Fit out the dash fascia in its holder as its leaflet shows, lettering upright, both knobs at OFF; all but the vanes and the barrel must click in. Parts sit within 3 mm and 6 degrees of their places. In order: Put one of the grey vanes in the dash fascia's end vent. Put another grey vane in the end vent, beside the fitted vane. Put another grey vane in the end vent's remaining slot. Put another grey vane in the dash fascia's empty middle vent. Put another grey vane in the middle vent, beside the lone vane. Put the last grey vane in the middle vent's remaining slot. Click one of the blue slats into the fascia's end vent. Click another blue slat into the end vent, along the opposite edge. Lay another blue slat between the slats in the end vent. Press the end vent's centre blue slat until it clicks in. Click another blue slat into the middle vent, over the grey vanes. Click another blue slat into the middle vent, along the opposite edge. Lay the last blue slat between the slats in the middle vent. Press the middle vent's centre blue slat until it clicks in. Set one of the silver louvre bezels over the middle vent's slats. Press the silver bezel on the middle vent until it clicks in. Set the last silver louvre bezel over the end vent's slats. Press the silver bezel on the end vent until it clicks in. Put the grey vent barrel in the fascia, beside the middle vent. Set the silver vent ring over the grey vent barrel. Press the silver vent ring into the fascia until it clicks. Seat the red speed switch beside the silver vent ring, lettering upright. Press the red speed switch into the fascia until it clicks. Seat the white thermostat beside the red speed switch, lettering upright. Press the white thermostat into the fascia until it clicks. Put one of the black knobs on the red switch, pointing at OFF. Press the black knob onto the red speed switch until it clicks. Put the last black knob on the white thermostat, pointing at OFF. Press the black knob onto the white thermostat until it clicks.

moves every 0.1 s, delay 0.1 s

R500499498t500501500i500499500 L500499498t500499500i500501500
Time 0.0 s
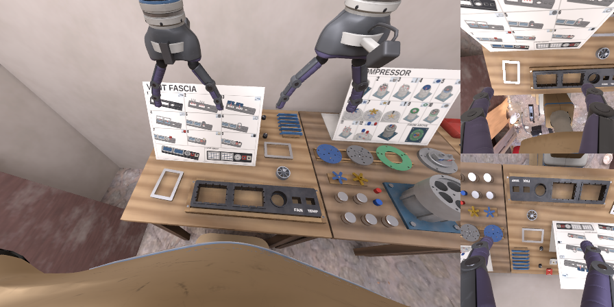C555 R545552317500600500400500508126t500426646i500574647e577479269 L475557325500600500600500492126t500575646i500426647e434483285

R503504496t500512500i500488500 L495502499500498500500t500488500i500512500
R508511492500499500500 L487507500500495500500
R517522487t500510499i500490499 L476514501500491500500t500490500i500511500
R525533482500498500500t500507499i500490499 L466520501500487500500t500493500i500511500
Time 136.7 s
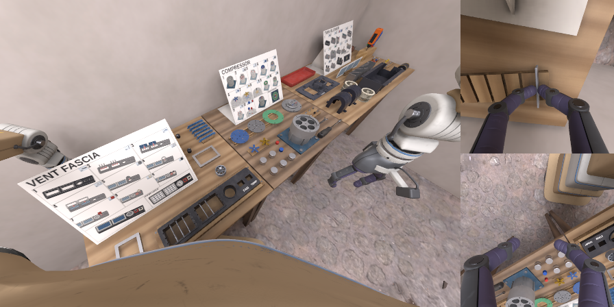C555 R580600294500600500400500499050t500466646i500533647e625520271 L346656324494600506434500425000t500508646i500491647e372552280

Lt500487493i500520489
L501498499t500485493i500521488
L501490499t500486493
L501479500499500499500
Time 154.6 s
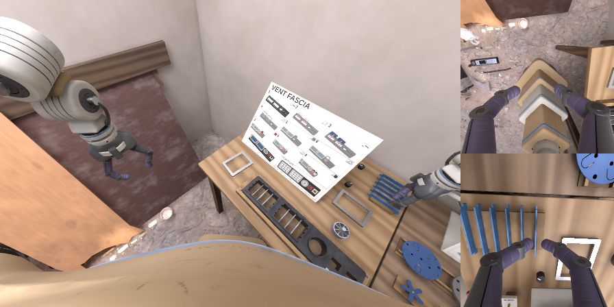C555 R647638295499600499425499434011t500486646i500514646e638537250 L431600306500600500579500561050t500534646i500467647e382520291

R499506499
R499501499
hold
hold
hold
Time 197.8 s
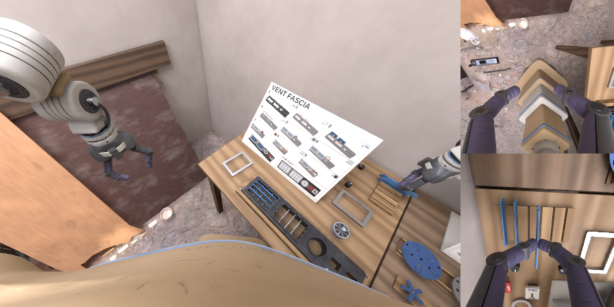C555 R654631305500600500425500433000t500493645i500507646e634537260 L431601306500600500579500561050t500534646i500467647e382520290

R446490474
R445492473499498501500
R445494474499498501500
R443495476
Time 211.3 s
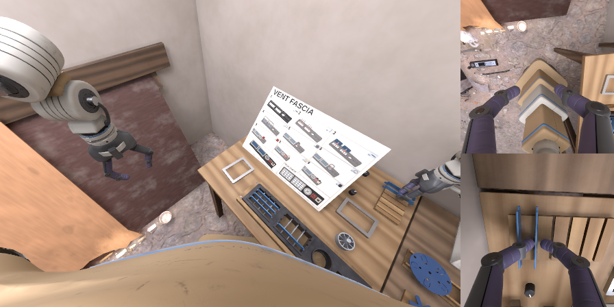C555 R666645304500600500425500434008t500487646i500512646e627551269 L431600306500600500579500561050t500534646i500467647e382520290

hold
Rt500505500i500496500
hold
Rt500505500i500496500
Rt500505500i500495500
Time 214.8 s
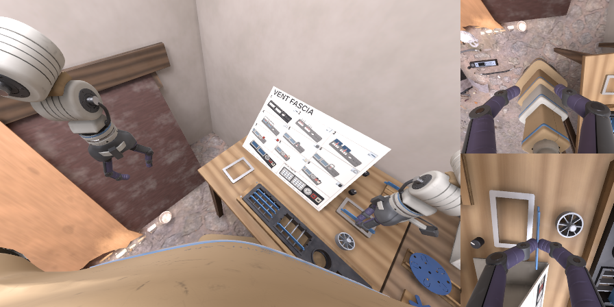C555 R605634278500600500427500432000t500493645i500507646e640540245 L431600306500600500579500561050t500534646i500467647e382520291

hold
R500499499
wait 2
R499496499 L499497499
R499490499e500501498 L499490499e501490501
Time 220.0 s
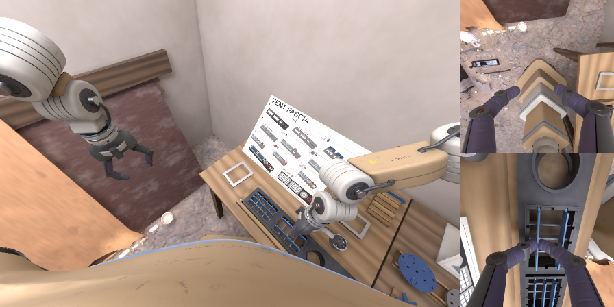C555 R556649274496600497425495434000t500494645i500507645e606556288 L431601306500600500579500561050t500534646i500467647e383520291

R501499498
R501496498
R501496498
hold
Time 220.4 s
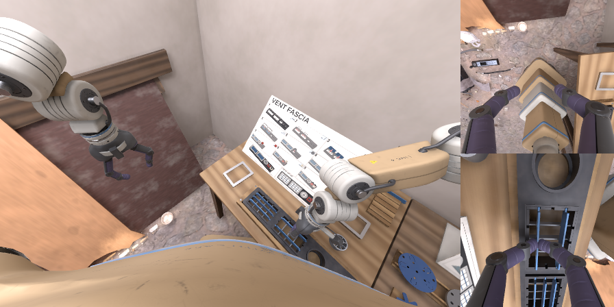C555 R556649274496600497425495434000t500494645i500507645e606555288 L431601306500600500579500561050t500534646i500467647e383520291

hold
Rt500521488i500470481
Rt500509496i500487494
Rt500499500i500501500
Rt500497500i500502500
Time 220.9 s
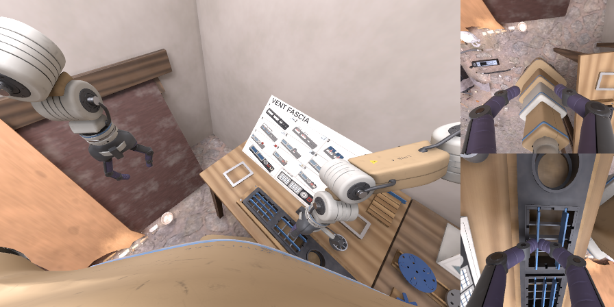C555 R556649274496600497425495434000t500493645i500507646e606555288 L431601306500600500579500561050t500534646i500467647e382520290

Ri500503499
Rt500499499
Ri500501500
hold
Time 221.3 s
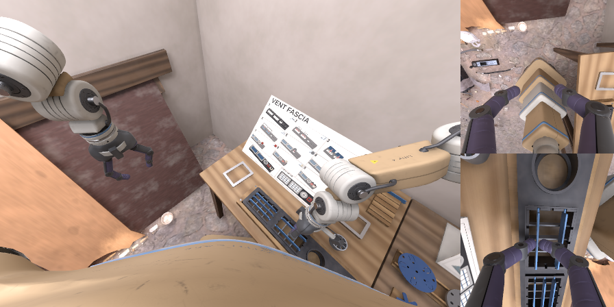C555 R557649274496600497425495434003t500490645i500510645e606555288 L431601306500600500579500561050t500534646i500467647e382520291

Rt500498501i500501501
hold
Rt500498501i500501501
hold
Rt500498500i500501500
R500498499t500496501i500502500
R500492499501500499500
R502483500503500497500t500496501i500501500
R517481502503501497500t500499500
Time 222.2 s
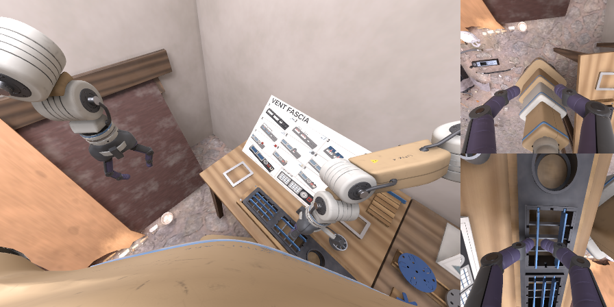C555 R556647274496600497425495434010t500486646i500513647e605554288 L431601306500600500579500561050t500534646i500467647e382520291

R535483505502501497500
R549489508t500501500
R555494509
R559497511
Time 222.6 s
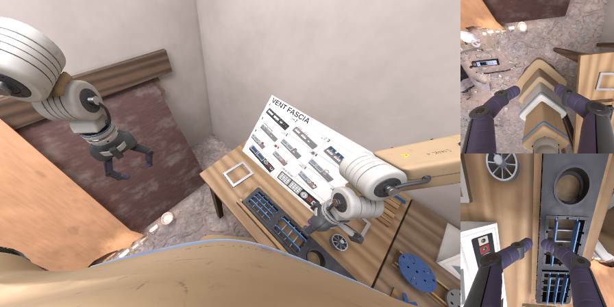C555 R569641276500600500425500434011t500485646i500513647e616548283 L431601306500600500579500561050t500534646i500467647e383520291

R558498511
R556498513e531488455
R555498515e521489463
R556498517
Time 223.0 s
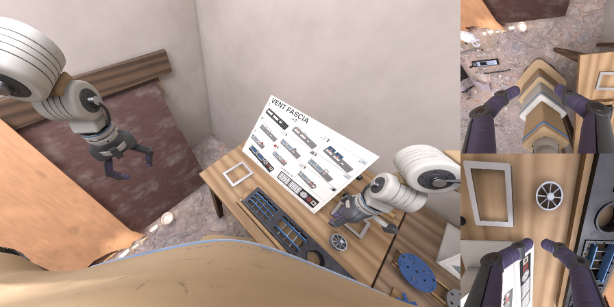C555 R592640281499600500424499435011t500486646i500513646e633543261 L431601306500600500579500561050t500534646i500467647e382520291

R555498516
R556498516
R556498517
R554498517501499499500
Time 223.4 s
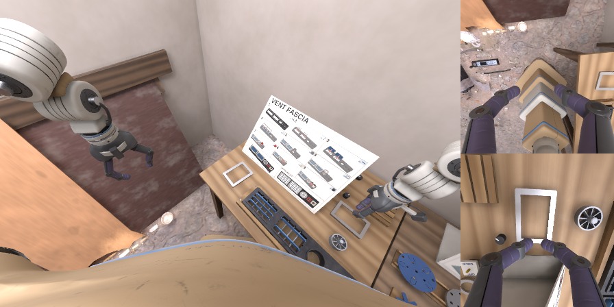C555 R616640289499600500424499435011t500486646i500513646e638541250 L431601306500600500579500561050t500534646i500467647e382521291

R554498517
R554498516
R555498516
R554499516
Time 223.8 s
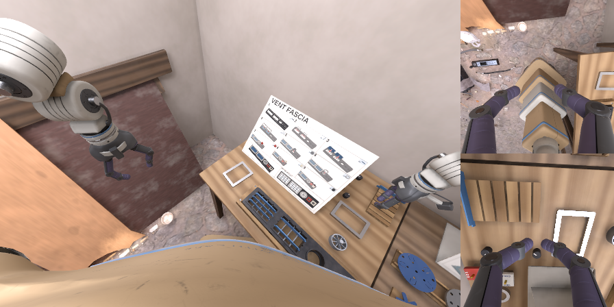C555 R639640296499600500425499434011t500486646i500513646e638541250 L431601306500600500579500561050t500534646i500467647e382521291

R553499517501499498500
R548501519503499496500
R542506518505500493500
R530515515505500492500
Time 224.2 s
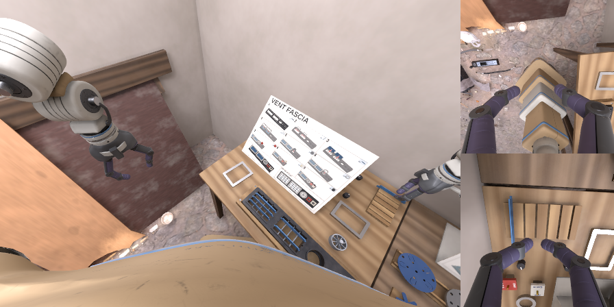C555 R661641303500600502425501434011t500486646i500513646e633544261 L431601306500600500579500561050t500534646i500467647e382521291

R517522511505500493500
R506521506
R501516502502500497500
R498509501
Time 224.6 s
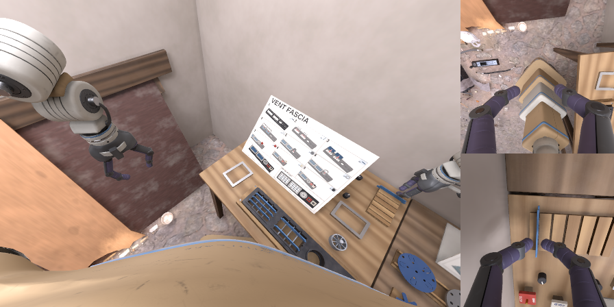C555 R671648308508599508426511434011t500486646i500513646e627553268 L431601306500600500579500561050t500534646i500467647e382520291

hold
hold
R498498498500500500500
hold
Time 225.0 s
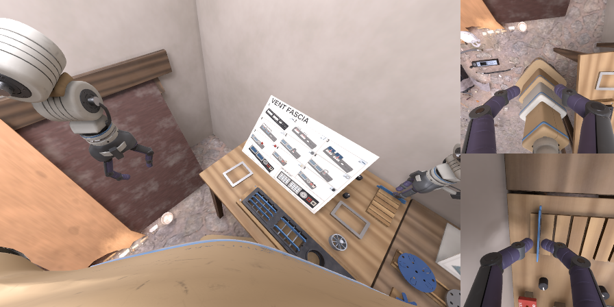C555 R671651308509599508426512434011t500486646i500513646e626555268 L431601306500600500579500561050t500534646i500467647e382520291

hold
R498498499
hold
R498500499
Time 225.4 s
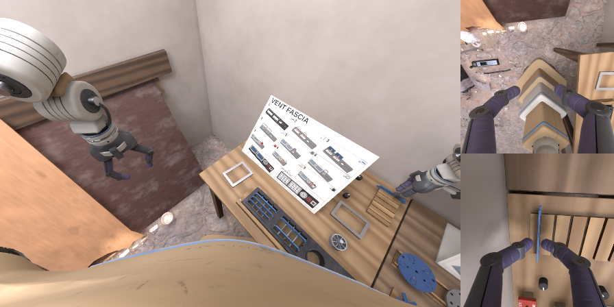C555 R671651308509599508426512434011t500486646i500513646e626555269 L431601306500600500579500561050t500534646i500467647e382520291

R498505499
R498509499
R498509498
R498506498
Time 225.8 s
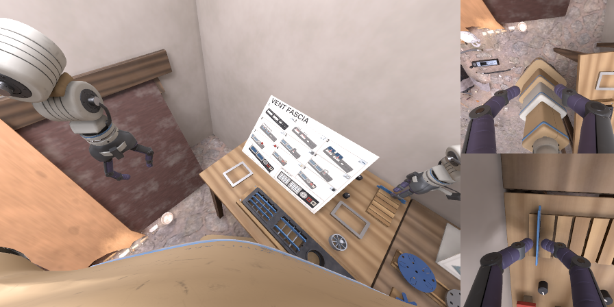C555 R671654309509599508426512434011t500486646i500513646e624559270 L431601306500600500579500561050t500534646i500467647e382520291

hold
hold
hold
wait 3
R497497498
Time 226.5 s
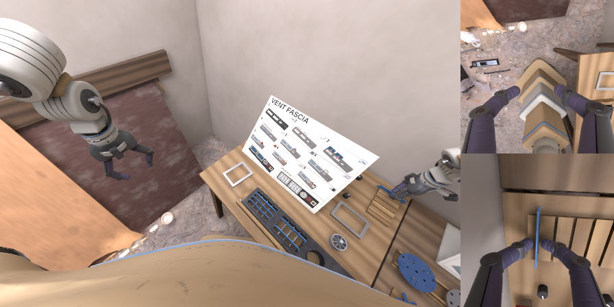C555 R671656309509599508426512434011t500486646i500513646e623561270 L431601306500600500579500561050t500534646i500467647e382520291

hold
R497497498
hold
hold
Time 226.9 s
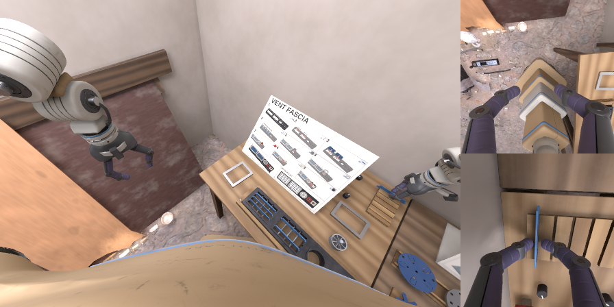C555 R670655308509599508426512434011t500486646i500513646e623560270 L431601306500600500579500561050t500534646i500467647e382520291

Rt500506500i500495500
hold
Rt500506500i500495500
Rt500505500i500495500
R498495498t500502499i500498499
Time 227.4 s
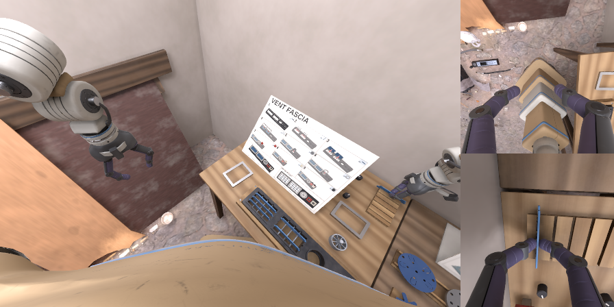C555 R670655308509599508426512434001t500491646i500509647e623560270 L431601306500600500579500561050t500534646i500467647e382520291

R497486497t500507496i500489495
R494475495499501501500t500513493i500480489
R489464490496500504500t500516491i500477487
R480462483494500507500t500515492
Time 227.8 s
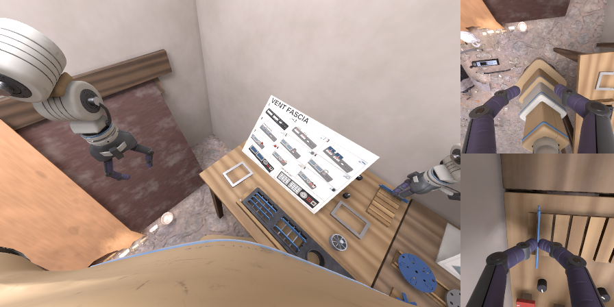C555 R670651308509599508426512434000t500493646i500508646e627554267 L431601306500600500579500561050t500534646i500467647e382520291

R465471474494499507500
R453483467495497505500
R448490464498496503500
R447493464499496502500
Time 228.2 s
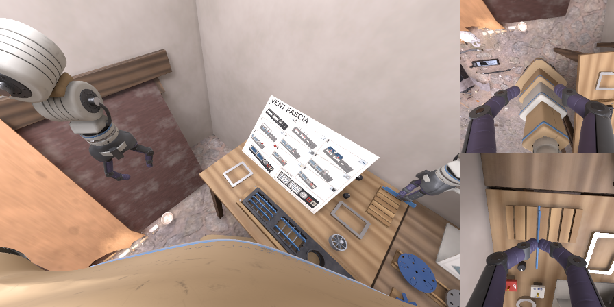C555 R657640299502600501427502432000t500494645i500507646e636543254 L431601306500600500579500561050t500534646i500467647e382521291

R445495464499496501500
R445496466499496501500
R444496469
R441497473499499502500
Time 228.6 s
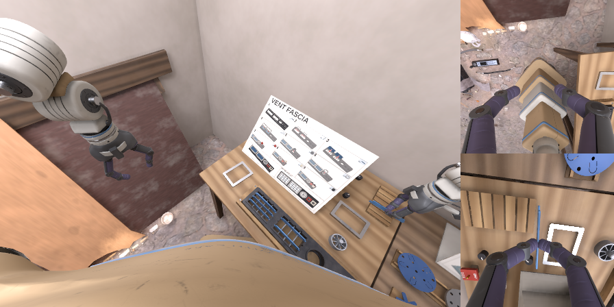C555 R635638285501600501431502428000t500494645i500507646e641541239 L431601306500600500579500561050t500534646i500467647e382521291

R439499481
R436501489499502501500
R436502494499503501500e490505543
R435501495499503501500
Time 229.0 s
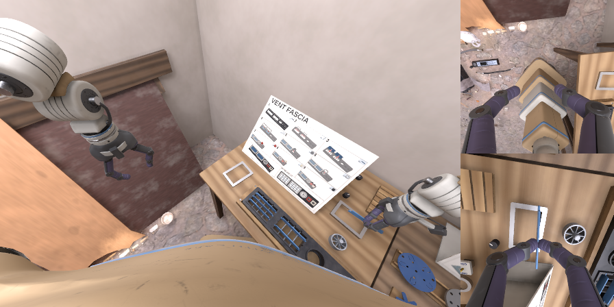C555 R611638278501600501431501428000t500494645i500507646e640542242 L431601306500600500579500561050t500534646i500467647e382521291

R437500495500503501500
R437501494500504501500
R436501495500504501500e453508567
R437501495499503501500e441501567
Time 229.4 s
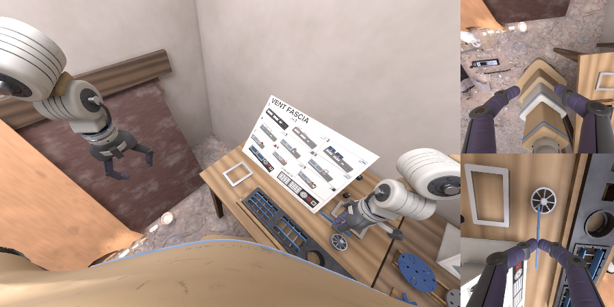C555 R585638276501600501427501431000t500494645i500507646e631546265 L431601306500600500579500561050t500534646i500467647e382520291

R439501494499503500500e433501560
R444502490e430500548
R455506486500501501500e439502532
R469509487
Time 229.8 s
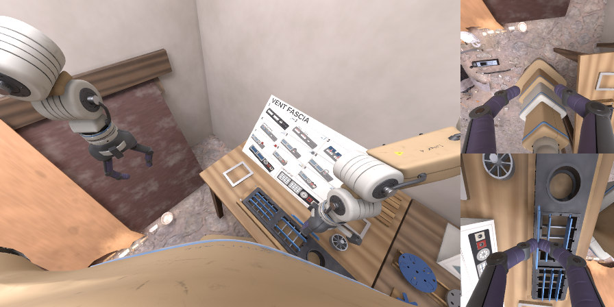C555 R560639274501600500425501434000t500494645i500507646e604547290 L431601306500600500579500561050t500534646i500467647e383520290

R485512491
R497511496
R501506499
hold
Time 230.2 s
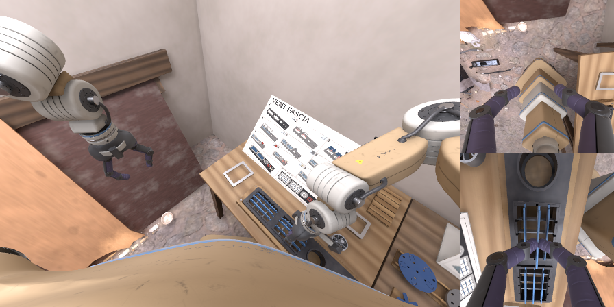C555 R552644271500600500425500434000t500494645i500507646e593551295 L431601306500600500579500561050t500534646i500467647e383520291

hold
hold
hold
R501499499
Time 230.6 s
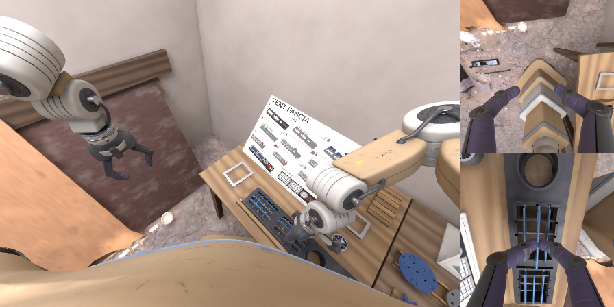C555 R552645271500600500425500434000t500494645i500507646e593551295 L431601306500600500579500561050t500534646i500467647e383520291

R503500500
hold
hold
hold
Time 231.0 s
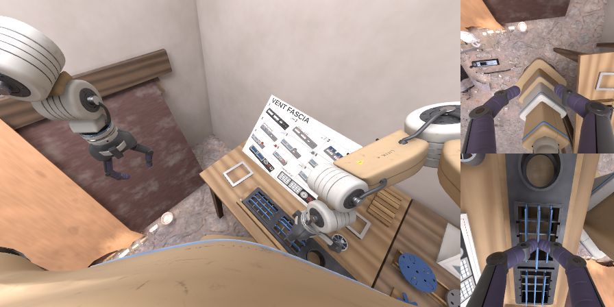C555 R552645271500600500425500434000t500494645i500507646e594552294 L431601306500600500579500561050t500534646i500467647e383520291

R501501499498500502500
R501503499497500503500
R501503499497500503500
R501502499
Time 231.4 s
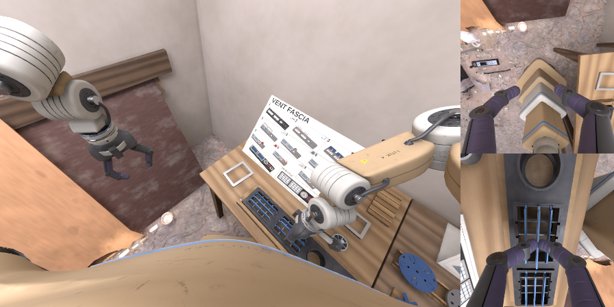C555 R553646271497600497425496434000t500494645i500507646e597552293 L431601306500600500579500561050t500534646i500467647e383520291

R501501499
R500501499
R500501499
hold
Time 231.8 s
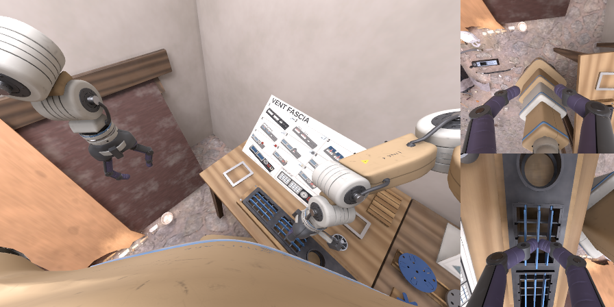C555 R553647271497600496425495434000t500494645i500507646e599553292 L431601306500600500579500561050t500534646i500467647e383520291

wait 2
R501498499t500507497i500488495
R500497499t500499500i500499500
Rt500498500i500502500
Rt500497500i500503500
